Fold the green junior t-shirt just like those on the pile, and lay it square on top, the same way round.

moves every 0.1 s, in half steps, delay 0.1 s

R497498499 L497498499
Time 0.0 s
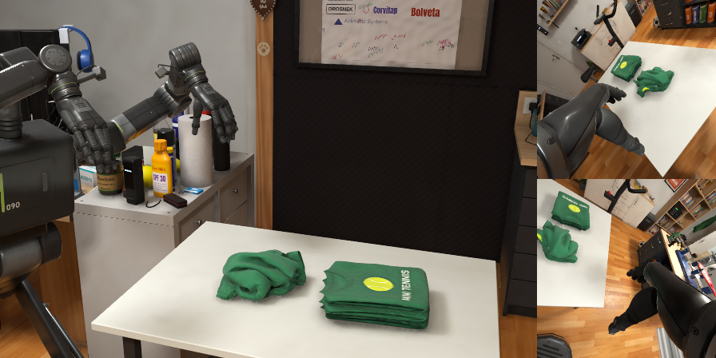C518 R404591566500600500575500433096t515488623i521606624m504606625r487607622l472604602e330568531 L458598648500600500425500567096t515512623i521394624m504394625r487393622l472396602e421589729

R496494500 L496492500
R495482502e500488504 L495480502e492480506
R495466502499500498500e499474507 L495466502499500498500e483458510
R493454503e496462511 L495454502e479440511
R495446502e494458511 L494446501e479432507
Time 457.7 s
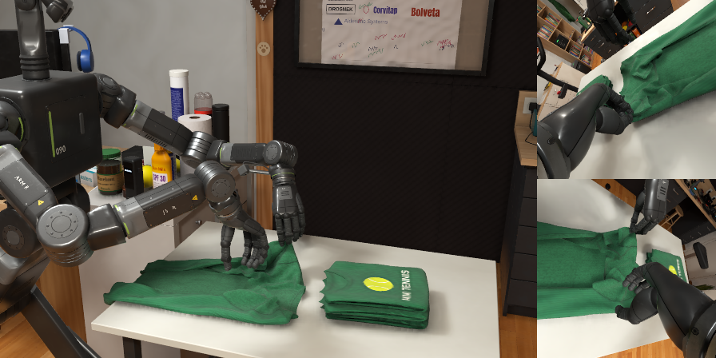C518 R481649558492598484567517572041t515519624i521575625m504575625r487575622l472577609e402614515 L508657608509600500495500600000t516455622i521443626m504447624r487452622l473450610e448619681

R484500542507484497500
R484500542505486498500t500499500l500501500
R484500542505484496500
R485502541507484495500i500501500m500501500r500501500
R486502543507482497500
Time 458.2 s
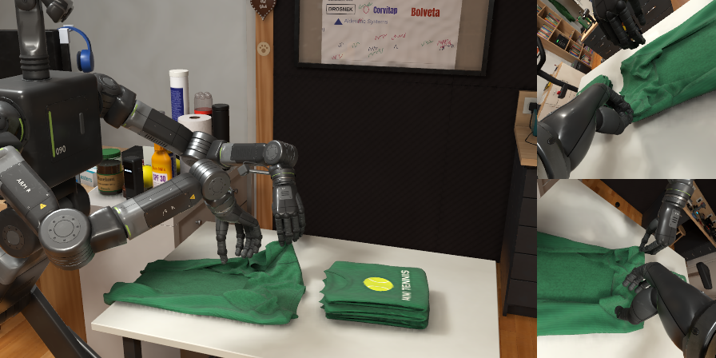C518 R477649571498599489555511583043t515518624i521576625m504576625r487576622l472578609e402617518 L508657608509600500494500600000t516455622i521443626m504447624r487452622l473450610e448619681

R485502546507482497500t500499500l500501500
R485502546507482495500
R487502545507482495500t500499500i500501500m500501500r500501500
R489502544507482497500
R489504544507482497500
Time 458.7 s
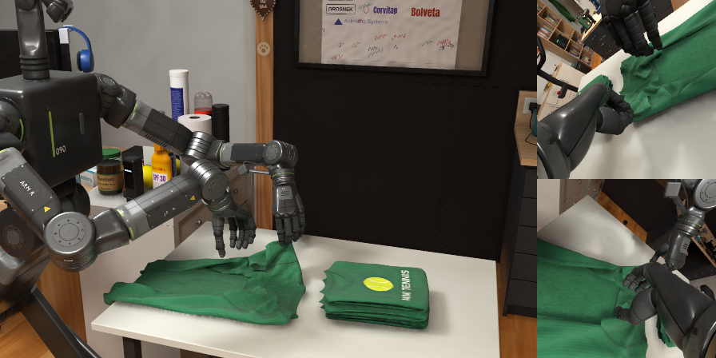C518 R474650583503600495541504591045t515517624i521577625m504577625r487577622l472579609e403620523 L508657608509600500494500600000t516455622i521443626m504447624r487452622l473450610e448619681

R489508544505482498500
R490508548505482498500
R491512550504482498500
R491518550502482499500
R493522549502482499500
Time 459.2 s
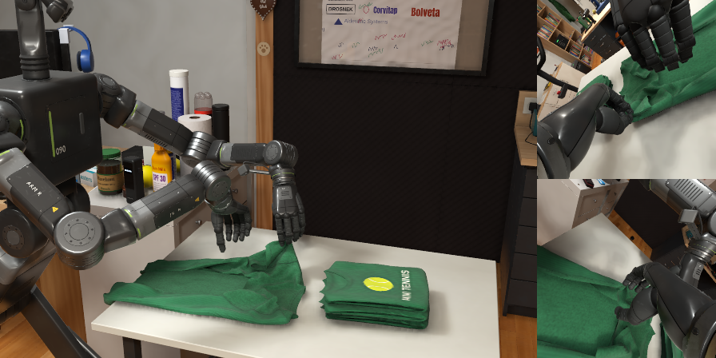C518 R472653595505600500527499596046t515517624i521577625m504577625r487578622l472579609e404622528 L508657608509600500494500600000t516455622i521443626m504447624r487452622l473450610e448619681

R493524544504484498500
R495526537504484498500
R496528526502484499500
R496530517502486499500
R497530508502490499500
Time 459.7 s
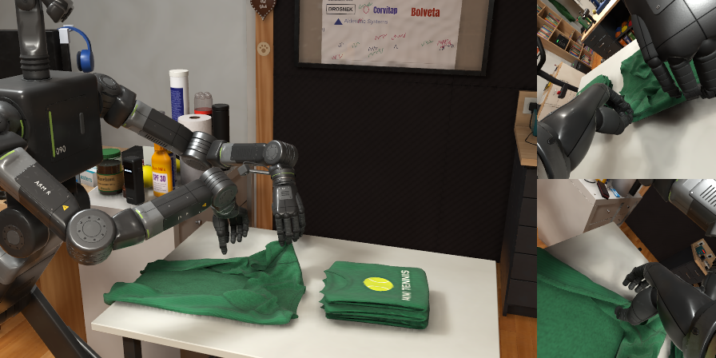C518 R471660605505600502512497599046t515517624i521577625m504577625r487578622l472579609e407623536 L508657608509600500494500600000t516455622i521443626m504447624r487452622l473450610e448619681

R498532501
R499534498
R497538499
R497536499
R497522499
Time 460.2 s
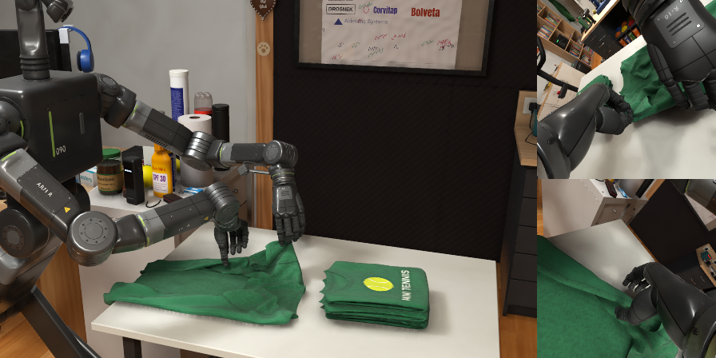C518 R471669607505600503508496600046t515517624i521577625m504577625r487578622l472579609e406626539 L508657608509600500494500600000t516455622i521443626m504447624r487452622l473450610e448619681

hold
R497498499
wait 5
R498498496
hold
hold
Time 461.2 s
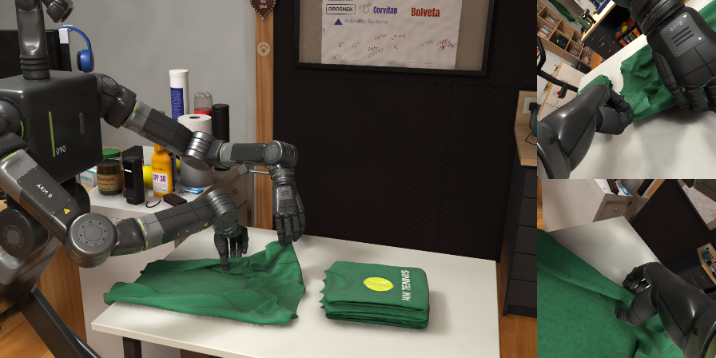C518 R471672606505600503508496600046t515517624i521577625m504577625r487578622l472579609e405627540 L508657608508600500494500600000t516455622i521443626m504447624r487452622l473450610e448619681

hold
Rt500502500m500499500r500498500l500498500
R498498501500498500500t500507500i499497500m500498500r500496500l500496500
Rt500504500i500495500m500496500
Rt500507499i500496500m500497499r500495500l500496500
R497496499t500499500i500499500m500498500r500499500l501499500
Rt500502500i500499500m500499500r500496500l501496500
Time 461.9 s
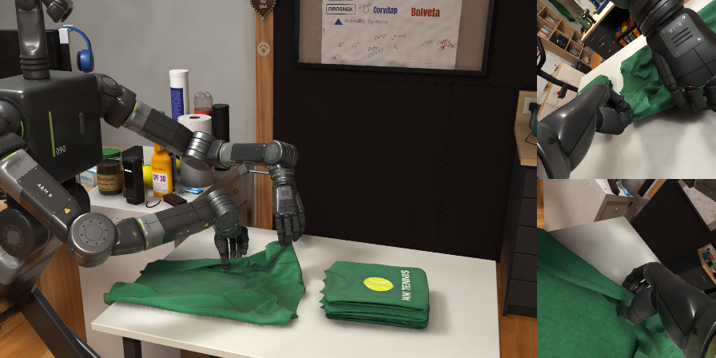C518 R471672607505600503507497600035t515523624i521573625m504574625r487572622l472574609e405627540 L508657608508600500494500600000t516455622i521443626m504447624r487452622l473450610e448619681

Rt501508499i500495500m500497500r500496500l500496500
R497498499t500499500i500500501m500499500r500498500l500498500
Rt500505499i500497499m500497499r500497500l500497500
Rt499498501i500498500m500498500r500500499l500499500
Rt500501500m500499500r500497500l500497500
Rt501507499i500495499m500499500r500497500l500497500
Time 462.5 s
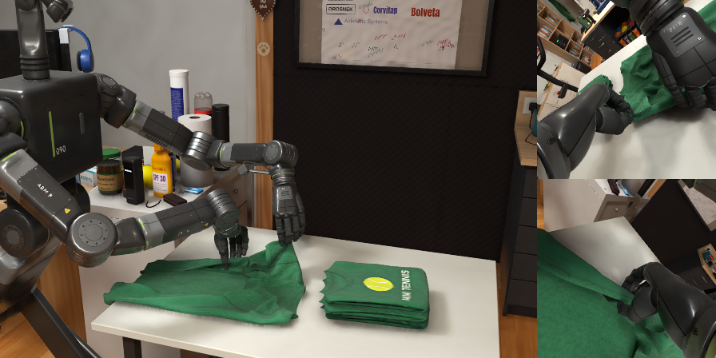C518 R471672607505600503507497600028t515526624i521569625m504570625r487568621l472570609e405627540 L508657608508600500494500600000t516455622i521443626m504447624r487452622l473450610e448619681

Rt501515496i500491498m500496499r500496500l500497500
Rt501515496i500491498m500495499l500498500
Rt501511497i500493499m500495499r500498500l500498500
R498498501t501508498i499495499m500496500r500497500l500497500
Ri499496499m500496500r500497500l500496500
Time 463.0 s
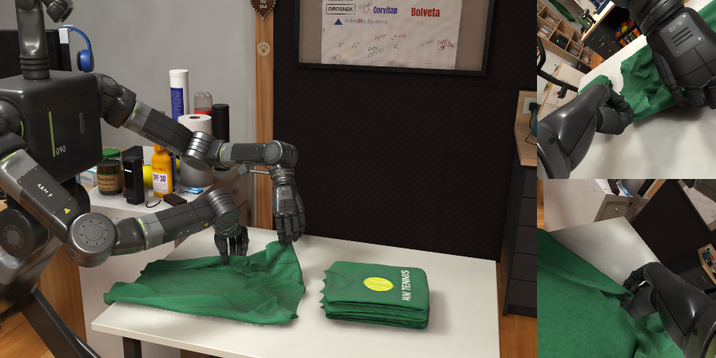C518 R471672607505600503507497600004t517543620i521558623m504564624r487563622l472566609e405627540 L508657608508600500494500600000t516455622i521443626m504447624r487452622l473450610e448619681

Rt500503500r500497500l500496500
Rm500498500r500497500l500497500
Rr500497500l500498500
Rt501505498i500493499m500498500r500497500l500498500
Rt501509496i500491498m500497499
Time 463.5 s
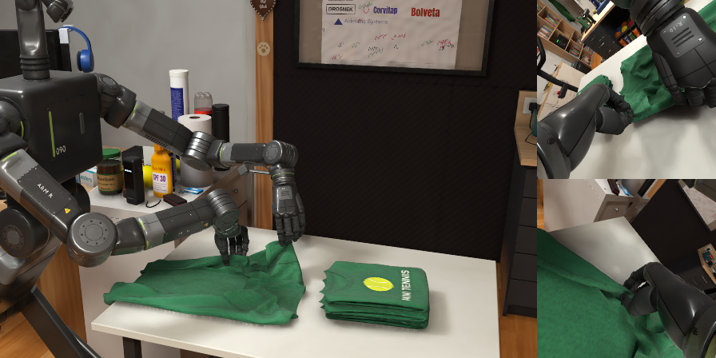C518 R471672607505600503507497600001t516544621i520559624m504561624r487558622l472560609e405627540 L508657608508600500494500600000t516455622i521443626m504447624r487452622l473450610e448619681

Rt501513495i500489497m500496499r500498500l500498500
R498498501t502517492i500487495m500495498
Rt502518492i499486495m500495499r500498500l501498500
Rt502519490i499485494m500495498
Rt502520490m500495498r500498500l500498500
Ri499484494m500494498l500498500
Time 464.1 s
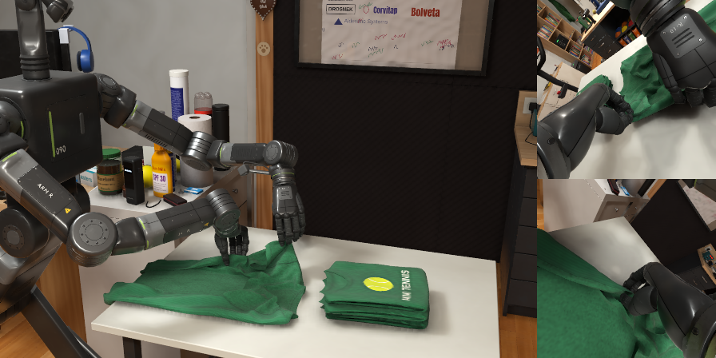C518 R472672607505600503507497600000t516544621i521558625m504557624r487554622l472556609e405627540 L508657608508600500494500600000t516455622i521443626m504447624r487452622l473450610e448619681

hold
Rt503521490i499483494r500499500
Rm501494498l500499500
Ri500482493r500498500
Rt503522489l500498500
Rt503523489m501493497
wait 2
R497492499i500481493r500499500 L499492492
R497486497502502499500 L499488487502500499500
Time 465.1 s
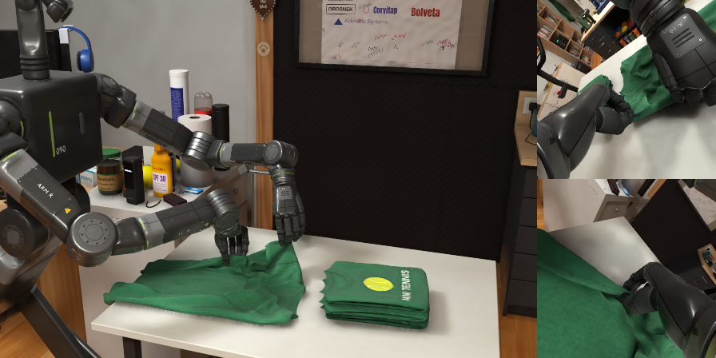C518 R471672607505600503507497600000t516544622i521558626m504557625r487552622l472553609e405627540 L508657608508600500494500600000t516455622i521443626m504447624r487452622l473450610e448619681

R497482497504502498500i499481492m500492497l500499500 L497486484
R496484495504502498500t502523488r500499500 L496484482503498501500
R497484497504504498500e499496487 L497484479
R496484495504504500500 L497486479502498499500
R495484493504502500500t503523488 L495488478502496499500
